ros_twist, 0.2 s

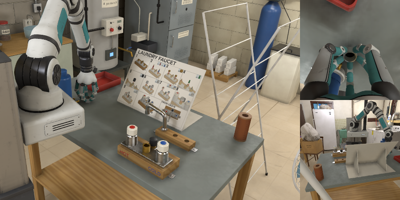R 432 394 874, 0 0 -100, -33 -94 0, 35, tips 0 -25 146, 24 -8 147, 15 21 147, -15 21 147, -24 -8 146. Base. Camera -242 -914 1609, 58 68 -45, 78 -62 6

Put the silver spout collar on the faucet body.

twist: {linear: {x: 0.002, y: -0.007, z: 0.077}, angular: {x: 0.08, y: -0.11, z: 0.02}}
gripper: {position: 0.020}
thumb: {thumb_x: 0.000, thumb_y: 0.000, thumb_z: 0.000}
index: {index_x: 0.000, index_y: 0.000, index_z: 0.000}
middle: {middle_x: 0.000, middle_y: 0.000, middle_z: 0.000}
ring: {ring_x: 0.000, ring_y: 0.000, ring_z: 0.000}
little: {little_x: 0.000, little_y: 0.000, little_z: 0.000}
cmd_vel: {linear: {x: 0.000, y: 0.000}, angular: {z: 0.00}}
